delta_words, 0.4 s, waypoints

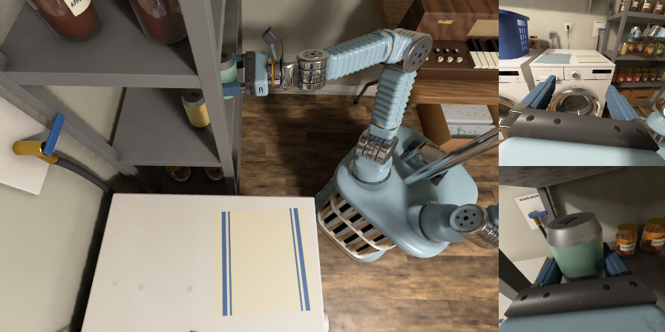R -75 458 414, -99 12 2, 2 1 100, 68. L 620 536 -157, -99 7 15, 16 13 98, 94. Camera 645, 1 93 37, 100 -1 0

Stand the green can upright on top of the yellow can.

R left 25 down 1 near 1 close 2 L right 0
